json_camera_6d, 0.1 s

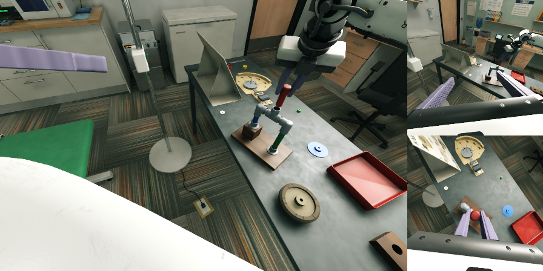R 258 -143 488, 13 32 94, 94 25 -21, 26. L -226 -137 295, 67 -24 71, 74 28 -61, 128. Base. Camera 570, 0 -64 -77
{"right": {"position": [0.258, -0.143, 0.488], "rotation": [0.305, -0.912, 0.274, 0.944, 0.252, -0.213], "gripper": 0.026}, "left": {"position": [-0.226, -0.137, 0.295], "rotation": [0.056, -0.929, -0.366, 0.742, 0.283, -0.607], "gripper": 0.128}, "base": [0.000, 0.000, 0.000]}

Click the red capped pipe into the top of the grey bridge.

{"right": {"position": [0.258, -0.142, 0.491], "rotation": [0.306, -0.913, 0.270, 0.944, 0.254, -0.212], "gripper": 0.000}, "left": {"position": [-0.226, -0.137, 0.295], "rotation": [0.055, -0.929, -0.366, 0.741, 0.284, -0.608], "gripper": 0.128}, "base": [0.000, 0.000, 0.000]}
